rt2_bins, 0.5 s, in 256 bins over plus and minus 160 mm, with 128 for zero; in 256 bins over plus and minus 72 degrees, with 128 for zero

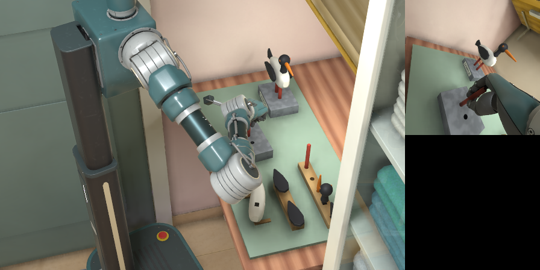R 379 -99 902, 10 11 -99, 82 55 15, 1, tips 14 40 124, 24 58 126, 6 54 125, -10 43 56, -22 42 51. Base. Camera -392 -1345 2290, 31 64 -70, 88 -47 -3

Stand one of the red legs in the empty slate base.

0 128 128 132 128 128 128 240 126 115 132 130 139 131 128 133 129 128 128 128 128 128 128 128 128 128
